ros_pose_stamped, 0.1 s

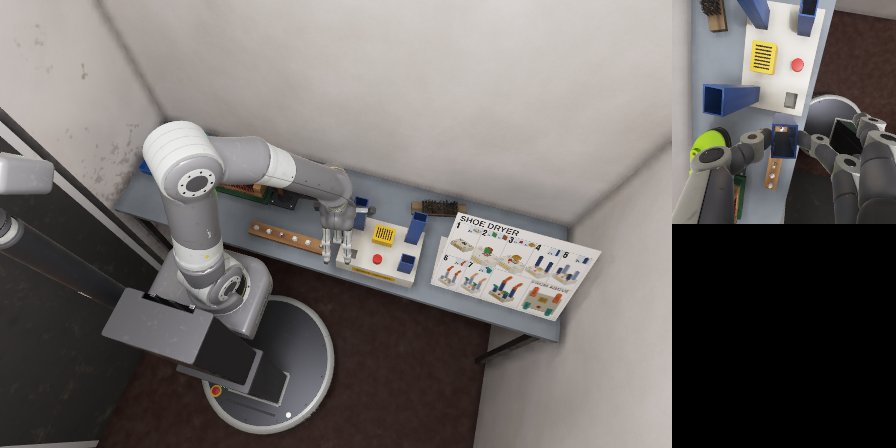R 353 -242 262, 11 -7 -99, -99 -12 -10, 25, tips 0 -25 175, 30 98 175, 0 23 177, -30 107 171. Base. Camera -163 -384 1368, 42 13 -90, 29 -96 -1
pose: {position: {x: 0.3531, y: -0.2419, z: 0.2625}, orientation: {x: -0.746, y: 0.663, z: -0.064, w: 0.007}}
gripper: {position: 0.0248}
thumb: {thumb_x: 0.0000, thumb_y: -0.0253, thumb_z: 0.1749}
index: {index_x: 0.0303, index_y: 0.0983, index_z: 0.1752}
middle: {middle_x: 0.0000, middle_y: 0.0228, middle_z: 0.1773}
ring: {ring_x: -0.0303, ring_y: 0.1069, ring_z: 0.1710}
base: {forward: 0.0000, left: 0.0000, turn_left: 0.000}

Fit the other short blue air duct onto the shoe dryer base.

pose: {position: {x: 0.3440, y: -0.2819, z: 0.2174}, orientation: {x: -0.704, y: 0.707, z: -0.067, w: 0.000}}
gripper: {position: 0.0103}
thumb: {thumb_x: 0.0000, thumb_y: 0.0032, thumb_z: 0.1621}
index: {index_x: 0.0303, index_y: 0.0980, index_z: 0.1753}
middle: {middle_x: 0.0000, middle_y: -0.0202, middle_z: 0.1545}
ring: {ring_x: -0.0303, ring_y: 0.1086, ring_z: 0.1702}
